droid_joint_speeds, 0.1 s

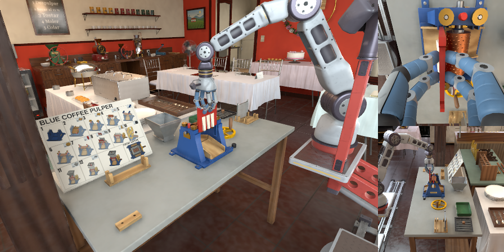R joints -38 25 94 -1 61 37, 741 346 235, 1 -1 -100, 100 2 1, 2, tips 19 -7 147, 18 11 146, -18 10 146, -18 -8 146. Torso joints 369. Base. Camera 108 1061 550, 67 -64 -38, -70 -71 -3

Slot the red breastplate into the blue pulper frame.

[0.01, 0.02, 0.06, 0.00, -0.08, -0.01, 1.00, 0.000, 0.000, 0.000, 0.000, 0.000, 0.000, 0.000, 0.000, 0.000, 0.000, 0.000, 0.000, 0.000, 0.000, 0.000, 0.00]
